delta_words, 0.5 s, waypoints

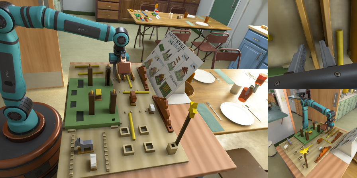R -22 568 902, 0 100 1, 97 0 25, 30. Base. Camera 1530, 8 60 80, 99 -14 0

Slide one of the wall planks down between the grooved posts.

R down 1 close 30
